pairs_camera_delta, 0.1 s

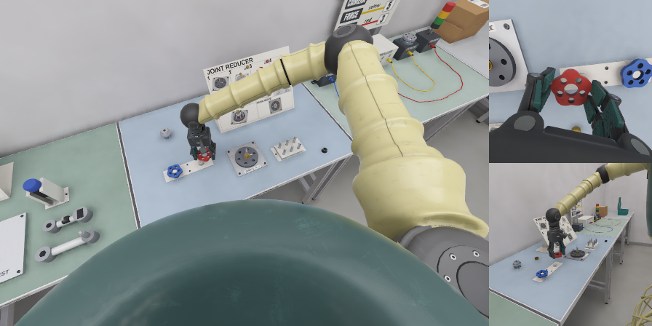R -171 -41 928, 0 50 86, -100 2 -1, 63. Base. Head -12 60. Camera 859, 0 -51 -86

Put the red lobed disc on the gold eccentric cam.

position x=+48 y=-17 z=-17 rotation rx=-0.6 ry=+1.8 rz=+3.0 grip=-9 | base forward=+0 left=+0 turn_left=+0.0
